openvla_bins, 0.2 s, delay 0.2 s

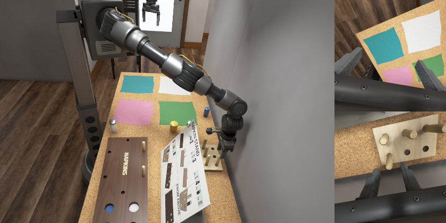R 267 203 1034, -7 76 65, -5 -65 75, 42. L -117 -640 1486, -7 76 65, 84 40 -38, 110. Base. Camera 934, 6 -76 -65

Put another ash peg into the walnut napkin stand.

128 135 135 128 128 128 97 128 128 128 128 128 128 255 128 128 128
